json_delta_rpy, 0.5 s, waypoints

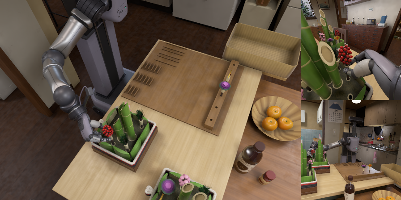R 427 -608 143, 70 32 -63, 42 -91 1, 2, tips 13 29 104, 13 48 105, 5 38 53, -9 35 47. Base. Camera 733 -823 851, -29 48 -83, 89 46 -4

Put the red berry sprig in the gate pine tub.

{"arm": {"position": {"x": -0.5, "y": 0.2, "z": -14.2}, "rotation": {"roll": 0.4, "pitch": 0.6, "yaw": 0.0}, "grip": 0.00, "thumb": {"thumb_x": 0.7, "thumb_y": 8.2, "thumb_z": -2.7}, "index": {"index_x": 1.9, "index_y": -7.6, "index_z": -2.9}, "middle": {"middle_x": 0.0, "middle_y": 0.0, "middle_z": -0.1}, "ring": {"ring_x": 0.0, "ring_y": 0.0, "ring_z": -0.1}}, "base": {"forward": 0.0, "left": -0.1, "turn_left": 0.0}}
